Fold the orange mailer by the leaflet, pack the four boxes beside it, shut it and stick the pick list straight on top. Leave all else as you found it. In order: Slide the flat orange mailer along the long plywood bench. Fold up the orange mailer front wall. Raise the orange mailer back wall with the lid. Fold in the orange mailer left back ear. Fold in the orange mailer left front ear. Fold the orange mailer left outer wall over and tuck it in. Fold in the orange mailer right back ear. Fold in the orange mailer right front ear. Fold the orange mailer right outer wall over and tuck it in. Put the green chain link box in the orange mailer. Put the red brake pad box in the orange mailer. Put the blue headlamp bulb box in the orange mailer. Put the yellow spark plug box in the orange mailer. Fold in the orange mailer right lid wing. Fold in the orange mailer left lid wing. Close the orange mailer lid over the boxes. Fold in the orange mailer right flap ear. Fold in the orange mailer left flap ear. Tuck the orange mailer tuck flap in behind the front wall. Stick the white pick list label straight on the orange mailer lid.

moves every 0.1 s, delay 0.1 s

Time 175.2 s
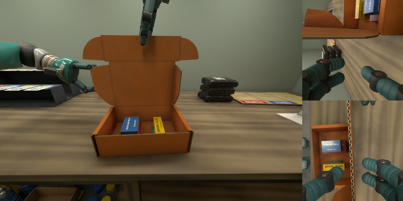C523 R491493340476597499496500600023t500479645i512520647m488519647e561446292 L449522348592539504461592498022t500520645i512481646m488481646e389501270 E498523

R492533500t500505500i500495500m500494500 L501500497
R495521500t500505500i500495500m500494500
R498507500t500505500i500495500m500494500
Rt500505500i500495500m500494500
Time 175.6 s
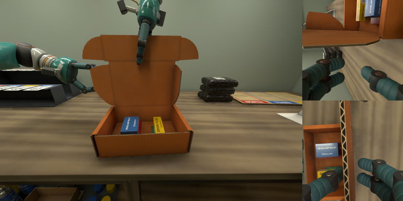C523 R488503340476597499496500600010t500485645i512514647m488512647e560451294 L449522347592539504461592498022t500520645i512481646m488481646e388501270 E498523

Rt500505500i500495500m500494500
Rt500505500i500495500m500494500
Rt500505500i500494499
Rt500499500i500494500m500499499
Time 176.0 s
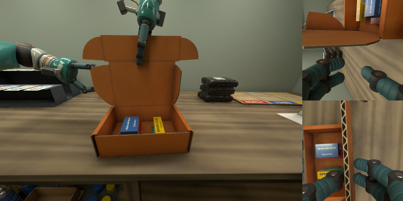C523 R488503340476597499496500600001t500490646i512508647m488507648e560451294 L449522347592539504461592498022t500520645i512481646m488481646e388501270 E498523

Rt500508496i500494497m500491496
Rt500518490i500489494m500484492
Rt500525485i500484490m500480489
Rt500524486
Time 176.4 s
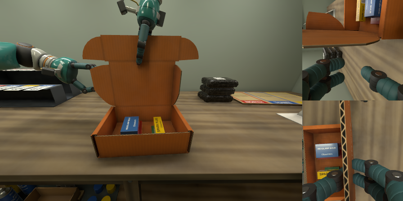C523 R488503340476597499496500600000t500491645i512505645m488505646e560451294 L449522347592539504461592498022t500520645i512481646m488481646e388501270 E498523

Ri500485492m500480490
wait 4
R500498499
hold
R500498500
hold
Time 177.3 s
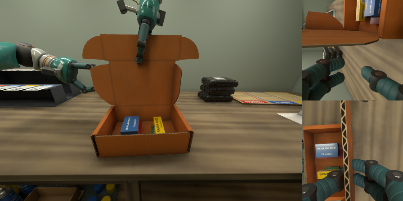C523 R488502340476597499496500600000t500491645i512505645m488505647e560451294 L449522347592539504461592498022t500520645i512481646m488481646e388501270 E498523

hold
R500500500
R500502500
R500505500
R500507499
R500508499
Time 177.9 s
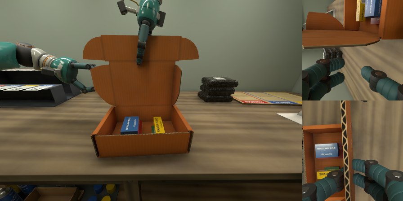C523 R488503340476597500496499600000t500491644i512505645m488505647e560451294 L449522347592539504461592498022t500520645i512481646m488481646e388501270 E498523

R500511500
R500513500
R500514500
R500515500
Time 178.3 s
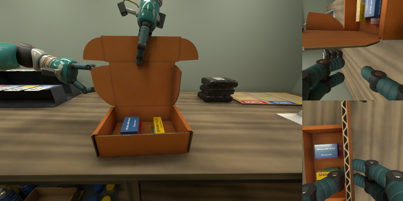C523 R488504340475597500496499600000t500492644i512505645m488505646e561452294 L449523347592539504461592498022t500520645i512481646m488481646e389501270 E498523

hold
R500515500
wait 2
R501515499 L502498488500496500500
L505497474500492500500
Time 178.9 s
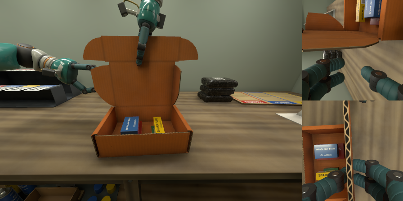C523 R488504340475597500496499600000t500492644i512506645m488506646e561452294 L450522345592539506461592497022t500520645i512481646m488481646e386502267 E498523

L503497467500487500500
L504495468500483500500
L510492470500482500500e466490456
R500515501 L518489473501483499500i500499501e473481466
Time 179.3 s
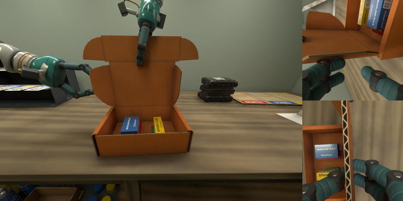C523 R488504340475597500496499600000t500492644i512506645m488505646e561452294 L452521332587540528462592488021t500520645i512483646m488481646e370502248 E498523

L527489481501484499500i500497501
L532490490500485500500i500496502
L534493500500490499500
L533495509500495499500i500495502
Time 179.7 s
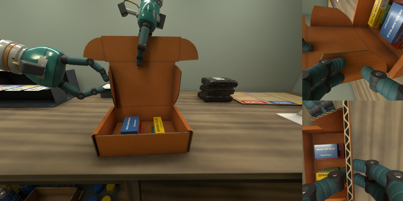C523 R488504340475597500496499600000t500492644i512506645m488506646e561452294 L464517326580540545465592481021t500520645i512482646m488482646e366492246 E498523

R500516500 L527499517500498499500
L518500520i500500499m500495502
L508501514i500501499m500494502
L502500507m500494502
